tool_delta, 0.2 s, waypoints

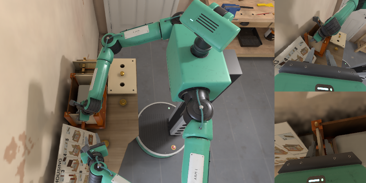R -310 1082 362, -57 82 -1, -3 0 100, 31. L -180 916 195, -29 53 79, 94 0 35, 40. Base. Camera 1283, 4 90 44, 100 -5 0

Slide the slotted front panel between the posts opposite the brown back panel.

R508501486500500500500 B500500500
